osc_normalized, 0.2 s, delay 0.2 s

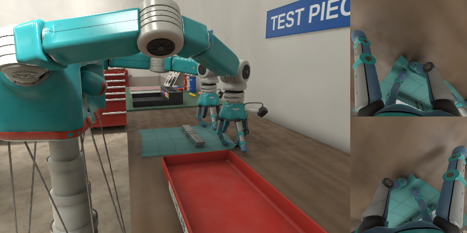R 566 -165 12, -1 -1 -100, -100 -3 1, 18, tips 0 -14 123, 96 0 109, 0 17 123, -95 0 110. L 538 52 13, 0 -1 -100, 100 1 0, 15, tips 0 13 123, 95 0 110, 0 -15 123, -96 0 108. Base. Camera 346 -861 267, 6 97 -23, 100 -7 -3

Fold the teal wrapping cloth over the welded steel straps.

[-0.012, 0.000, 0.000, 0.000, 0.000, 0.000, 0.92, 0.000, 0.017, 0.000, 0.000, 0.000, 0.000, 0.000, -0.012, 0.000, 0.000, 0.000, 0.000, -0.012, -0.002, 0.000, 0.000, 0.000, 0.000, 0.97, 0.000, -0.018, 0.000, 0.000, 0.000, 0.000, 0.000, 0.011, 0.005, 0.000, 0.000, 0.000, 0.000, 0.000, 0.000]
